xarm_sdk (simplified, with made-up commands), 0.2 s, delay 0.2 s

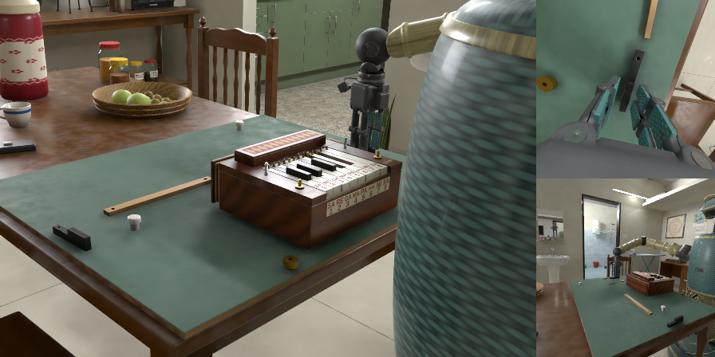R 656 -531 48, 0 0 -100, -14 -99 0, 30. Base. Camera -169 682 508, 64 -68 -36, -72 -70 3
arm.set_servo_cartesian([655.7, -531.3, 47.6, -179.7, 0.0, -8.3])
arm.set_gripper_position(229)
base.move(0.0, 0.0, 0.0)

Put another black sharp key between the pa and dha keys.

arm.set_servo_cartesian([655.8, -532.0, 47.9, -180.2, 0.0, -8.3])
arm.set_gripper_position(46)
base.move(0.1, 0.0, 0.0)
